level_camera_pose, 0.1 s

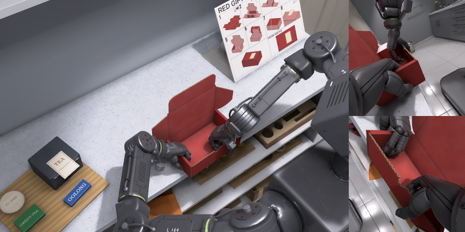R 169 1151 751, 21 96 -16, -79 26 56, 43, tips 13 9 105, 18 62 104, 4 66 104, -11 69 102, -23 72 92. L 38 1149 686, 28 94 -16, -79 13 -60, 4, tips 11 -31 104, 19 -48 105, 4 -48 104, -11 -48 101, -23 -48 92. Base. Camera 2021, 1 79 61, 100 -1 0
R542788438521596484421526556043t500500500i500500500m500500500r500500500l500500500 L509787421528594484421513440004t500500500i500500500m500500500r500500500l500500500 B500500500

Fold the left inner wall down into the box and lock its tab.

R543790438522596483422528556054t500499500i500515502m499507504r500501500 L510791421533592478422513438000t505473487i497514494m500504498r500501499l500501500
